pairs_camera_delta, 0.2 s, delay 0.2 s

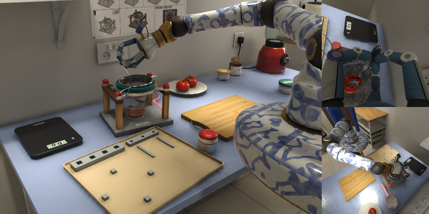R -148 -158 1046, -85 53 -5, -30 -40 87, 8, tips 0 -16 132, 5 5 132, -10 6 131. Base. Camera 526, 1 -91 -42

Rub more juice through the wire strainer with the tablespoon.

position x=-29 y=+6 z=-7 rotation rx=-0.1 ry=-0.1 rz=-0.1 grip=-8 thumb thumb_x=+0 thumb_y=+3 thumb_z=-2 index index_x=-3 index_y=-5 index_z=-4 middle middle_x=+0 middle_y=-1 middle_z=-1 | base forward=+0 left=+0 turn_left=+0.0
